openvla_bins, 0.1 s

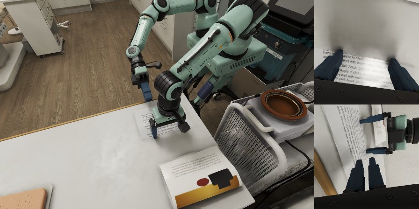R -36 -28 659, 31 89 -34, 8 -38 -92, 14. L 39 97 605, 3 67 74, -95 26 -19, 94. Camera 1308, -3 -67 -74

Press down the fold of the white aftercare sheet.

128 128 128 128 128 128 37 128 128 128 128 128 128 255
